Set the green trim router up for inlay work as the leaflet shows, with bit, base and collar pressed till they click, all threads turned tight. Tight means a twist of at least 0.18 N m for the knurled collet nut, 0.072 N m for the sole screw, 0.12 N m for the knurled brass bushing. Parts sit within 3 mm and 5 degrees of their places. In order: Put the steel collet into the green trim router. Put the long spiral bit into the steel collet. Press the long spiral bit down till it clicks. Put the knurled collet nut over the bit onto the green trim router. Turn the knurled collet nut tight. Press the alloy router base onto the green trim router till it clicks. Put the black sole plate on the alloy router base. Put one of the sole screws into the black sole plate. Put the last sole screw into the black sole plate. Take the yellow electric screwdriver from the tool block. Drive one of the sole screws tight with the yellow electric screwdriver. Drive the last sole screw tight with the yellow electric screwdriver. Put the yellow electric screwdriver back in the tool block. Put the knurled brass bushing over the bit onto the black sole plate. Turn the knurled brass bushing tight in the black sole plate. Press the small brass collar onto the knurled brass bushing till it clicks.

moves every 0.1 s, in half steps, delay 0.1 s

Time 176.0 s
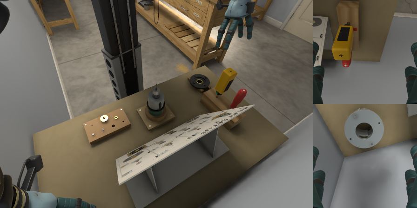C553 R454597247503599486598500522112t519434631i519566632m481566631r481434631e418531322 L575581387517595475583500556112t519566631i519434631m481434631r481566631e589525475

hold
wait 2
R499502503 L499498503
R499508503e504514499 Le501508497
R499518503e504524499 Le503514497
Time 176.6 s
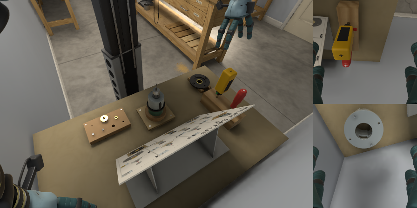C553 R454597247503599486598500522112t519434631i519566632m481566631r481434631e418531323 L575581388517595475583500556112t519566631i519434631m481434631r481566631e589525475

R499526504e502534499 Le504522499
R499534504e504538499 Le504526499
R499540504e504542499 Le503530497
R499546503e504548499 Le505532496
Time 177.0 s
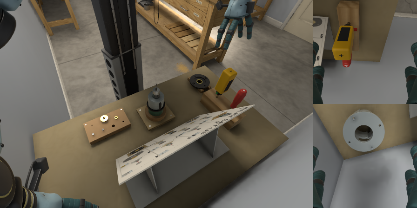C553 R454602247503599486598500522112t519434631i519566632m481566631r481434631e418536323 L575581387517595474583500556112t519566631i519434631m481434631r481566631e590527475

R499548503e504552499 L501498504e504536494
R499548503e504554499 Le506538494
R501546502e504552499 Le504536494
R501546504e504548499 Le506534492
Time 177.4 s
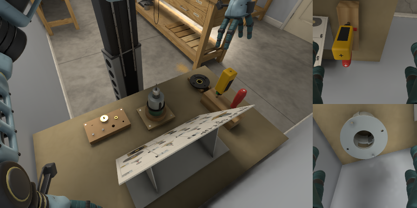C553 R454611247503599486598500522112t519434631i519566632m481566631r481434631e418544323 L575581388517595475583500556112t519566631i519434631m481434631r481566631e590533474

R499540504e504542499 L499500503e504530492
R499534504e504536499 Le504526492
R499526503e504528499 Le502522493
R499518503e504520499 L499502503
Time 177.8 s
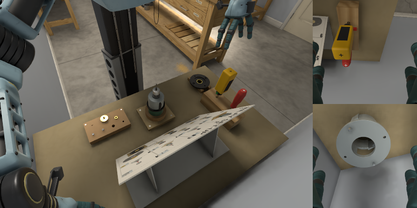C553 R454618247503599486598500522112t519434631i519566632m481566631r481434631e418551323 L575581388517595475583500556112t519566631i519434631m481434631r481566631e591538473

hold
hold
hold
R499504503
R499528498
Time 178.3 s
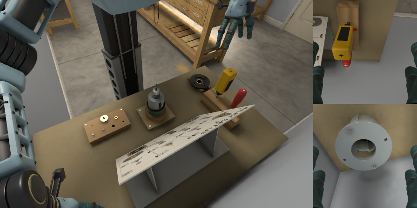C553 R454619247503599486598500522112t519434631i519566632m481566631r481434631e418554323 L575581387517595475583500556112t519566631i519434631m481434631r481566631e591540473

R500554494
R500566494
R499562496
R498540501
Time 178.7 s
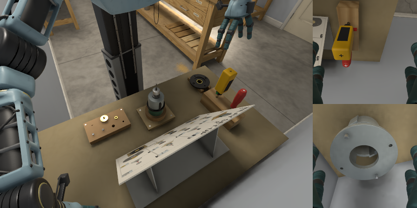C553 R454628246503599487598500522112t519434631i519566632m481566631r481434631e423556322 L575581387517595475583500556112t519566631i519434631m481434631r481566631e591540473

hold
hold
hold
hold
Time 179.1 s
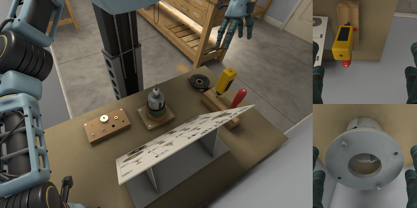C553 R454632245503599486598500522112t519434631i519566632m481566631r481434631e426557322 L575581388517595475583500556112t519566631i519434631m481434631r481566631e591540473

hold
Rt500505500i500495500m500495500r500505500
hold
Rt500505500
Rt500505500i500497500m500496500r500504500
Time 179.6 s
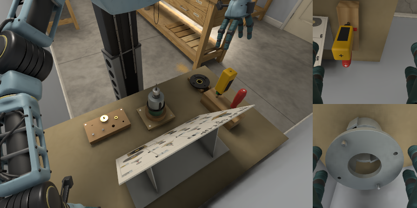C553 R454632245503599486598500522106t519439631i519561632m481561631r481439631e426557322 L575581387517595475583500556112t519566631i519434631m481434631r481566631e591540473

Rt500505500i500497500m500496500r500504500
Rt500505500i500497500m500496500r500504500
Rt500504500i500497500m500496500r500504500
Rt500505500i500497500m500496500r500504500
Rt500505500i500497500m500496500r500504500
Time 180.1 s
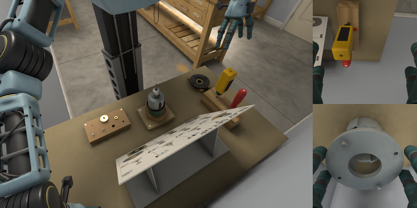C553 R454632245503599486598500522095t519446631i519557632m481556632r481444632e426557322 L575581387517595475583500556112t519566631i519434631m481434631r481566631e591540473

Rt500505500m500496500r500504500
Rt500502500i500497499
Rt500499500m500496500r500498500
Ri500497499m500501499
Rt500507501i500492502m500491501r500510501
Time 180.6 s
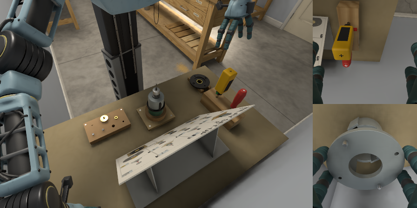C553 R454632245503599486598500522089t519449631i519554631m481552631r481447631e426557322 L575581387517595475583500556112t519566631i519434631m481434631r481566631e591540473

Rt500522499i500471500m500470499r500532499
Rt500535496i500452494m500451492r500551492
Rt500536494i500446489m500446488r500554488
Ri500445489
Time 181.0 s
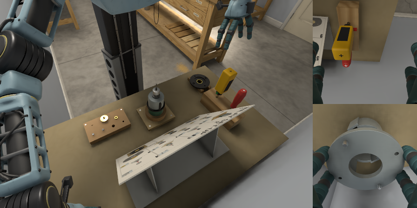C553 R454632245503599486598500522083t519452631i519552632m481551631r481450632e426557322 L575581387517595475583500556112t519566631i519434631m481434631r481566631e591540473

Rt499534495
Rr500551489
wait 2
R499478504
R500456506
R500422517
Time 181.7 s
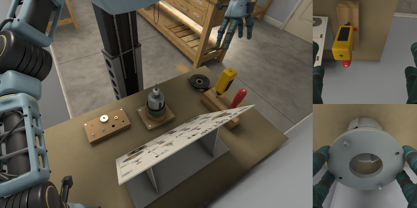C553 R454631245503599486598500521083t519453631i519552632m481550632r481451632e425557322 L575581387517595475583500556112t519566631i519434631m481434631r481566631e591540473

R497396535500502500500
R495384557500504500500
R492384579
R491392596500504500500
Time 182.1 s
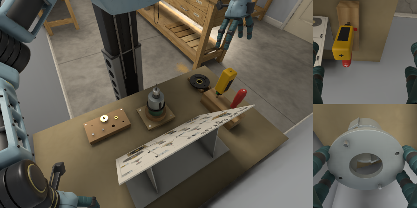C553 R453615251503599486598500520083t519453631i519552632m481550632r481451632e414553324 L575581387517595475583500556112t519566631i519434631m481434631r481566631e591540473

R493398606502504499500
R497404611502506499500
R502410614502506499500
R511416617502506499500
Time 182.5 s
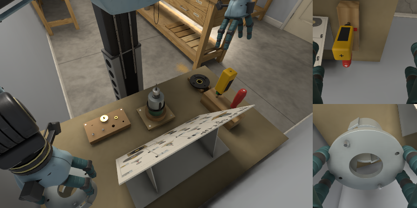C553 R452598267502599485599500517083t519453631i519552632m481550632r481451632e397540328 L575581387517595475583500556112t519566631i519434631m481434631r481566631e591540473

R521420620502506499500
R533428624504506501500
R543434623504508501500e492458513
R557444620504508499500
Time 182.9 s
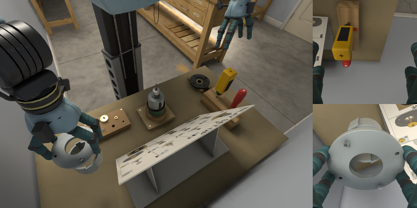C553 R456586287502599485599500514083t519453631i519552632m481550632r481451632e390519333 L575581387517595475583500556112t519566631i519434631m481434631r481566631e591540473

R568454616502508499500
R580464612502506499500
R585468608502506499500
R590472604501508497500e593650450
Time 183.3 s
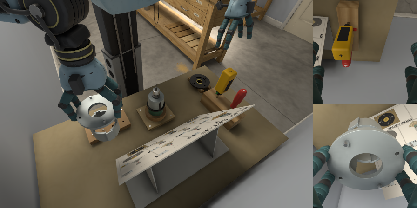C553 R468579306501599486600501509083t519453631i519552632m481550632r481451632e392524332 L575581388517595475583500556112t519566631i519434631m481434631r481566631e591540473

R592472605e612608450
R595474609499506498500e626566449
R592476612500504500500e631534452
R588478613500506500500e635510457
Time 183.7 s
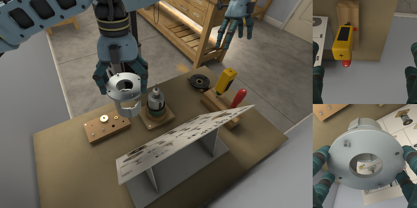C553 R483575323501599486600500505083t519453631i519552632m481550632r481451632e408545323 L575581387517595475583500556112t519566631i519434631m481434631r481566631e591540473

R583482615e634492464
R579490616499504498500e635484474
R571504613501504497500i501446489m501446488r501551489e626478485
R551536586i501446489m501446488r501551489e585478494
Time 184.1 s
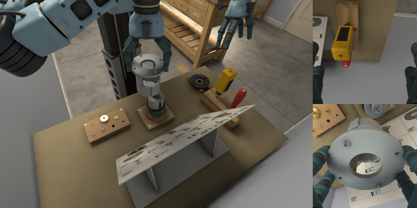C553 R497573342500599485600500502083t519453631i519552632m481550632r481451632e431546317 L575581388517595475583500556112t519566631i519434631m481434631r481566631e591540473

R532570555502502499500i501446489m501446488r501551489e536480494
R510592524i501446489m501446488r501551489e499488496
R501596508i501446489m501446488r501551489e485506501
R496584501i501446489m501446488r501551489e482518504
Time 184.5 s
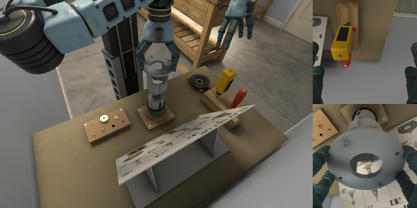C553 R503584351499599485600501501083t519453631i519552632m481550632r481451632e441543316 L576581388517595475583500556112t519566631i519434631m481434631r481566631e591540473

R496570501i501446489m501446488r501551489e485524505
R499544503i501446489m501446488r501551489e491516503
Ri501446489m501446488r501551489
Ri502446489m502446488r502551489
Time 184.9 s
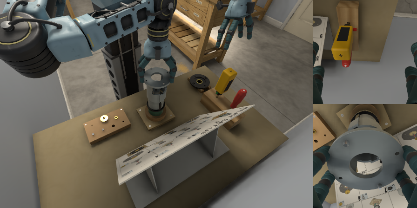C553 R502596351500599486600500501083t519453631i519552632m481550632r481451632e439546317 L575581388517595475583500556112t519566631i519434631m481434631r481566631e591540473

Ri502446489m502446488r502551489
Ri502446489m502446488r502551489
Ri502446489m502446488r502551489
Ri502446489m502446488r502551489
Ri502446489m502446488r502551489
R496498499i502446489m502446488r502551489
Ri502446489m502446488r502551489
Ri502446489m502446488r502551489
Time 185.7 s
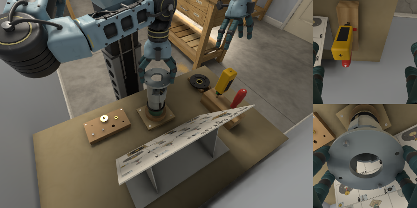C553 R503596351500599486600500501083t519453631i519552632m481550632r481451632e439546317 L575581388517595475583500556112t519566631i519434631m481434631r481566631e591540473

Ri502446489m502446488r502551489
Ri502446489m502446488r502551489
Ri502446489m502446488r502551489
Ri502446489m502446487r502551488
Ri502446489m502446487r502551488
R497498503i502446489m502446488r502551489
R495500504501502497500i502446489m502446488r502551489
R495506504i502446489m502446488r502551489
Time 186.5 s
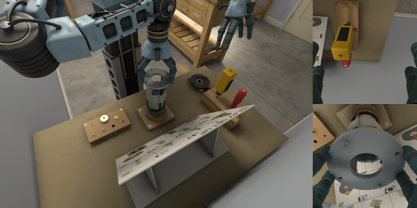C553 R502596351500599486600500501083t519453631i519552632m481550632r481451632e438546317 L575581388517595475583500556112t519566631i519434631m481434631r481566631e591540473

R496508501i502446489m502446488r502551489
R498510501500500500500i502446489m502446488r502551489
R498510501i502446489m502446488r502551489
R499512503i502446489m502446488r502551489
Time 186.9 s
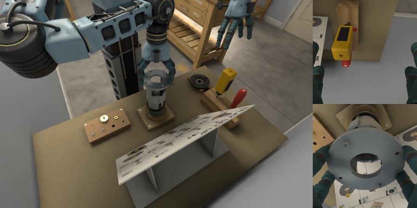C553 R502598351501599486600499500083t519453631i519552632m481550632r481451632e437546317 L575581388517595475583500556112t519566631i519434631m481434631r481566631e591540473

R499512503i502446489m502446487r502551488
R499512503i502446489m502446487r502551488
R498510501i502446489m502446488r502551489
R496510501i502446489m502446488r502551489
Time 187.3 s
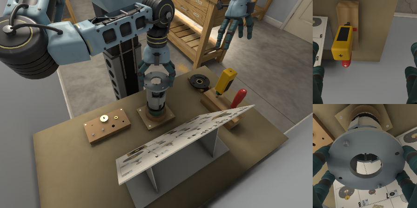C553 R502600351500599486600500500083t519453631i519552632m481550631r481451632e437547317 L575581388517595475583500556112t519566631i519434631m481434631r481566631e591540473

R496510501i503446489m502446488r503551489
R499510503i503446489m502446487r503551488
R499510503i503446489m503446487r503551488
R499512503i503446489m503446487r503551488
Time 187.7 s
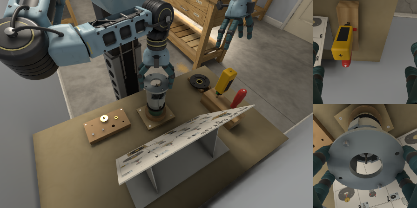C553 R502603351501599486600500500083t519453631i519552632m481550631r481451632e437548317 L575581388517595475583500556112t519566631i519434631m481434631r481566631e591540473

R498512501i503446489m503446488r503551489
R498512501i503446489m503446488r503551489
R498510501i503446489m503446487r503551488
R497510503i503446489m503446487r503551488
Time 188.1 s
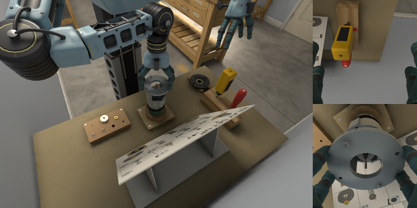C553 R502605351500599486600500500083t519453631i519552632m481550632r481451632e437549318 L575581388517595475583500556112t519566631i519434631m481434631r481566631e591540473

R497510503i503446489m503446487r503551488
R499510503i503446489m503446488r503551489
R498510501i503446489m503446488r503551489
R498512501i503446489m503446487r503551488
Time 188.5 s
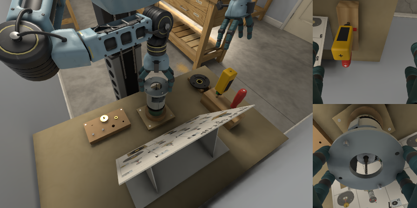C553 R502607351500599486600500500083t519453631i519552632m481550632r481451632e437550318 L575581388517595475583500556112t519566631i519434631m481434631r481566631e591540473

R498512501i503446489m503446487r503551488
R498512501i503446489m503446487r503551488
R499510503i503447489m503446488r503551489
R497514503t498534495i503447489m503446488r503551489
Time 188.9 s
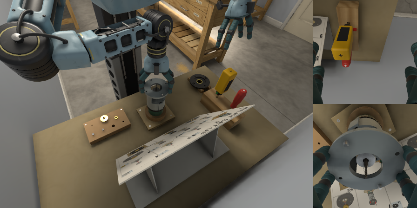C553 R502609351501599486600499500083t519453631i519552632m481550631r481451632e437551318 L575581388517595475583500556112t519566631i519434631m481434631r481566631e591540473

R499518503i503447489m503447488r503551488
R498522501i503447489m503447488r503551488
R498498501500500500500
hold
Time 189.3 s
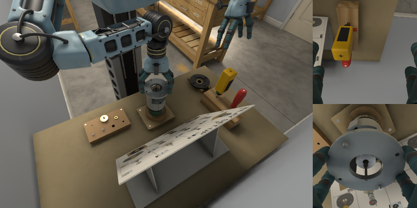C553 R502610351501599486600499500082t519453631i519552631m481550631r481451632e437551318 L575581388517595475583500556112t519566631i519434631m481434631r481566631e591540473

hold
hold
hold
hold
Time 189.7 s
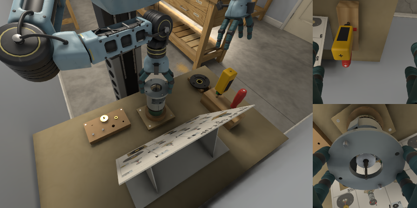C553 R502609351501599486600499500083t519453631i519552631m481550631r481451632e437551318 L575581388517595475583500556112t519566631i519434631m481434631r481566631e591540473

hold
R499496503
R499494503
R499492503
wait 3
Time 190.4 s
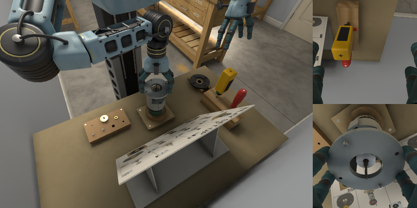C553 R502609351501599486600499500083t519453631i519552631m481550631r481451632e437551318 L575581388517595475583500556112t519566631i519434631m481434631r481566631e591540473

R499496503
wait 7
Rt500525498i500461497m500461496r500538496 L491528512503502501500
Rt500507500i500489501m500489501r500511501 L482560521505502502500
R499494503t500499500i500501500m500501500r500499500 L473596531506502504500
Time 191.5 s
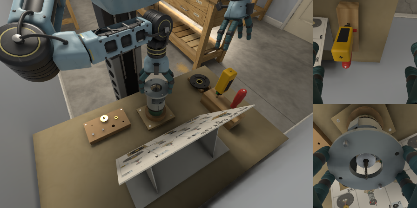C553 R502609351501599486600499500083t519453631i519552632m481551631r481451632e437551318 L575584388517595475583500555112t519566631i519434631m481434631r481566631e591541473

Rt499497500i500503500m500503500r500497500 L466616537508504506500
R499494503500500500500t499494500i500505500m500505500r500495500 L463626540508504506500
R497490503t499483500i500513499m500515499r500485499 L463630540508504506500
R496466501t500482500i500511500r500484499 L463632540511504507500
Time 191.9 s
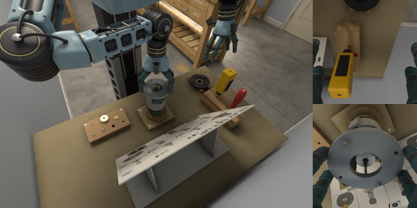C553 R502608351501599486600499500093t518448631i519556631m481555631r481446632e437551318 L570603394513597479584500554112t519566631i519434631m481434631r481566631e589546477

R494438496t500489500m500509500r500490500 L463632540511504507500
R483420470498494501500r500497500 L463628540511504507500
R466420438494490502500t500501500 L465620538508504506500
R447436408492486501500m500499500 L470600534506504504500
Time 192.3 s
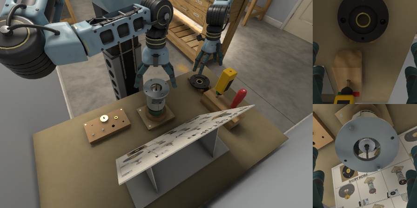C553 R501599348501599486600499502112t518433631i519566631m481567631r481433631e436548317 L564625400509598485585500552112t519566631i519434631m481434631r481566631e586553478

R436456389492486501500 L475576526505504502500
R430470380489486500500 L484544516
R429478376489484500500
R429482376489484500500
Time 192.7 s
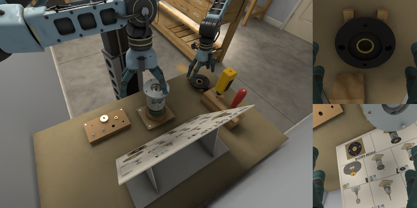C553 R491591330503598481599499510112t518434631i519567631m481566631r481434631e419539318 L560638405507599488587500550112t519566631i519434631m481434631r481566631e584558478

R431486376489484500500 L498500501
R431488376489486500500
R429490376489486500500
R430492378489486500500
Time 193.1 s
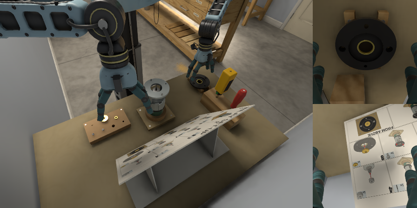C553 R479589309505597476598499519112t518434631i519566631m481566631r481434631e402532324 L560638404507599488587500550112t519566631i519434631m481434631r481566631e583558478

R434494383489486500500
R445494403491488499500
R458496428491490499500
R475498458
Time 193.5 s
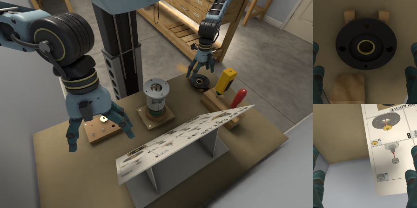C553 R469588290508596472596500527112t518434631i519566631m481566631r481434631e393528330 L560638404507599488587500550112t519566631i519434631m481434631r481566631e583558478

hold
hold
hold
hold
hold
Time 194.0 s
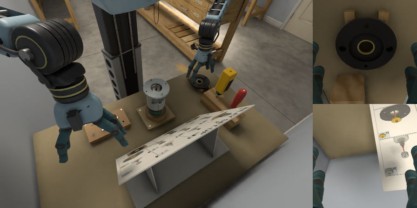C553 R467588286509595470596500529112t518434631i519566631m481566631r481434631e392527331 L560638404507599488587500550112t519566631i519434631m481434631r481566631e583558478

hold
R501498504 L499498504
hold
R501498504
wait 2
L506528494e499508485
L510554486e496518476
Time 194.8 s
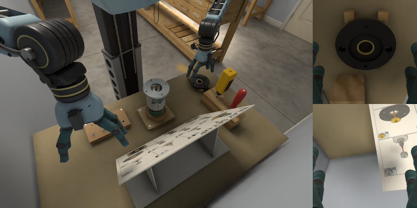C553 R467588286509595470596500529112t518434631i519566631m481566631r481434631e392527331 L560638405507599488587500550112t519566631i519434631m481434631r481566631e584558478

L510570486
L506562494
L502542499
hold
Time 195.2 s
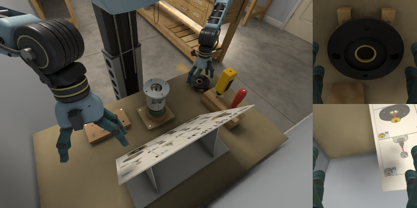C553 R467588286508595470596500529112t518434631i519566631m481566631r481434631e392527331 L561647402507599488586500550112t519566631i519434631m481434631r481566631e582562474

hold
hold
hold
Lt500495500i500505500m500505500r500495500
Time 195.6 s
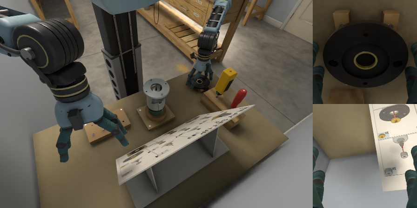C553 R467588286509595470596500529112t518434631i519566631m481566631r481434631e392527331 L561650402507599488586500550112t519566631i519434631m481434631r481566631e582563474

hold
Lt500495500i500505500m500505500r500495500
Lt500495500i500505500m500505500r500495500
Lt500495500i500505500m500505500r500495500
Lt500495500i500504500m500505500r500495500
